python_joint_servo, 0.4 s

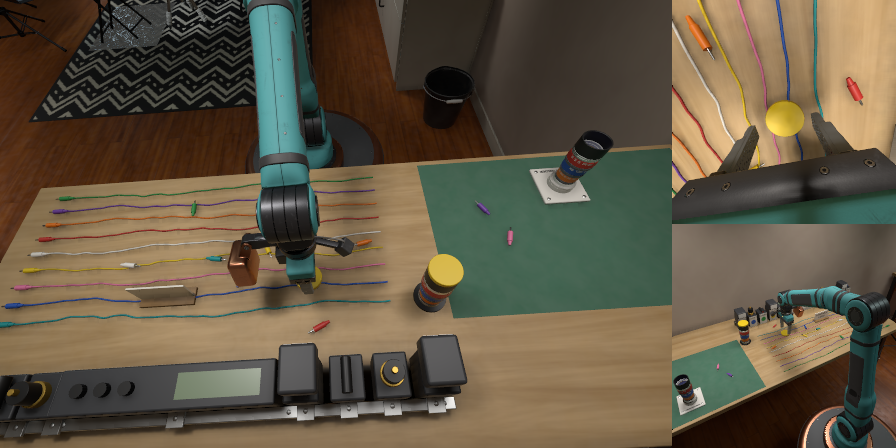R joints -6 7 108 0 65 90, 694 65 805, -1 0 -100, 100 9 -1, 74. Base. Camera 961 160 1432, -52 -5 -85, -2 100 -5
arm.servo_j([-0.101, 0.125, 1.885, 0.002, 1.133, 1.577])
arm.gripper.move(0.074)
base.move(0.000, 0.000, 0.000)

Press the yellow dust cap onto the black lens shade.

arm.servo_j([-0.099, 0.131, 1.891, -0.002, 1.119, 1.577])
